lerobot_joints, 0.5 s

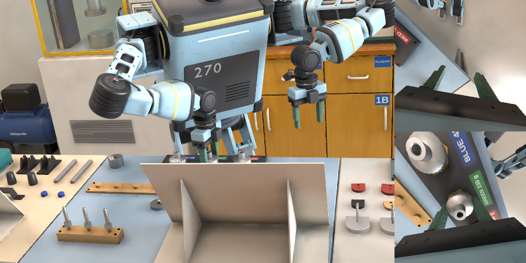R joints 107 33 -119 138 -117 73 -110, 265 -130 36, 0 0 -100, -65 76 0, 55. L joints 120 48 -114 138 -100 74 -90, 323 190 111, 0 0 -100, -1 100 0, 68. Torso joints 449. Base. Camera 1818 -601 862, -88 25 -41, 32 94 -12
{"right_j1.pos": 107.0, "right_j2.pos": 32.9, "right_j3.pos": -118.8, "right_j4.pos": 138.5, "right_j5.pos": -116.9, "right_j6.pos": 73.1, "right_j7.pos": -109.9, "right_grip.pos": 50, "left_j1.pos": 119.9, "left_j2.pos": 48.5, "left_j3.pos": -114.0, "left_j4.pos": 137.7, "left_j5.pos": -99.7, "left_j6.pos": 74.1, "left_j7.pos": -90.1, "left_grip.pos": 62, "t1.pos": 448.8, "forward.pos": 0.0, "left.pos": 0.0, "turn_left.pos": 0.0}

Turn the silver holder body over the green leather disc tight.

{"right_j1.pos": 97.4, "right_j2.pos": 36.3, "right_j3.pos": -109.7, "right_j4.pos": 138.4, "right_j5.pos": -118.8, "right_j6.pos": 81.0, "right_j7.pos": -50.5, "right_grip.pos": 41, "left_j1.pos": 119.8, "left_j2.pos": 48.5, "left_j3.pos": -114.1, "left_j4.pos": 137.7, "left_j5.pos": -99.8, "left_j6.pos": 74.0, "left_j7.pos": -90.2, "left_grip.pos": 62, "t1.pos": 449.5, "forward.pos": 0.1, "left.pos": 0.0, "turn_left.pos": 0.0}
